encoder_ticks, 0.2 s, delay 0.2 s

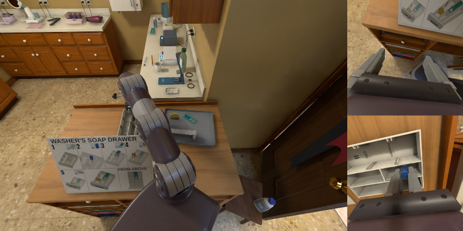R joints 28 68 -3 65 0 50 117, 534 -439 64, 0 -1 -100, 58 -82 1, 19. L joints 33 2 47 128 101 41 -5, 332 194 137, 47 -45 -75, -77 -63 -11, 94. Torso joints 776. Base. Head -57 51. Camera -18 -63 786, 35 -53 -77, -84 -55 0
2364,2818,2016,2789,2043,2613,3383,19,2418,2073,2587,3502,3195,2509,1986,94,776,0,0,2048,1403,2625

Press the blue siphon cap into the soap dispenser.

2364,2859,2028,2768,2043,2583,3384,0,2416,2073,2586,3502,3196,2508,1989,94,775,0,0,2048,1403,2625
